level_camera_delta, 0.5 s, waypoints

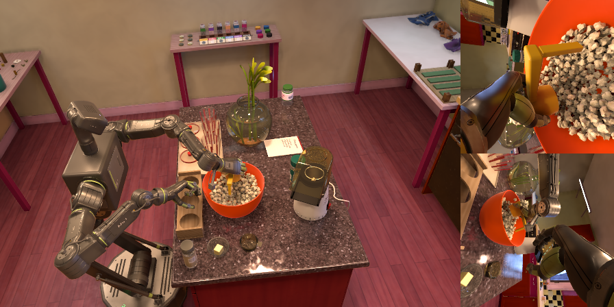R -216 1068 938, 71 70 -6, 32 -25 91, 42, tips 15 19 124, 24 75 125, 6 76 125, -10 40 66, -21 39 59. L -72 1200 1208, -3 81 58, -100 -5 1, 68, tips 16 -7 125, 21 -89 126, 4 -90 126, -13 -91 121, -28 -85 109. Base. Camera 2267, -5 66 75, 100 7 0

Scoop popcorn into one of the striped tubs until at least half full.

R500501500500500500501t500499500i500500500r500500500l500500500 L500477499515501498485t501469496i499517500m500510499r501504500l500500500 B500500500
